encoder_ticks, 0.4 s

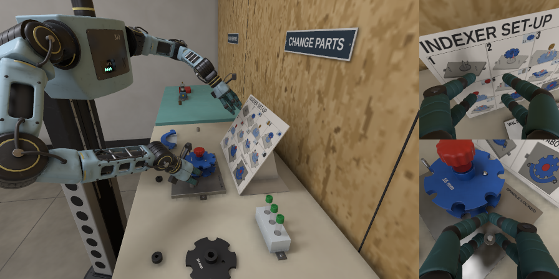R joints 17 47 -61 107 51 -34 71, 393 -62 903, 28 61 -74, 91 -42 1, 0, tips 19 -7 130, 19 6 130, -19 16 131, -19 -14 131. L joints 66 68 -85 123 -145 61 -21, 523 249 1081, 64 0 -76, 0 -100 0, 39, tips 19 27 131, 19 -28 131, -19 -27 131, -19 28 131. Torso joints 870. Base. Camera 571 -699 1378, -16 88 -44, 98 17 -1
2245,2581,1355,3263,2630,1658,2852,0,19,-7,130,19,6,130,-19,16,131,-19,-14,131,2801,2824,1079,3446,402,2742,1808,39,19,27,131,19,-28,131,-19,-27,131,-19,28,131,870,0,0,2048

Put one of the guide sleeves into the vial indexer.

2243,2579,1355,3260,2622,1658,2854,0,19,-6,130,19,5,129,-19,10,130,-19,-10,129,2801,2824,1079,3446,402,2742,1809,38,19,27,131,19,-27,131,-19,-28,131,-19,28,131,870,0,0,2048
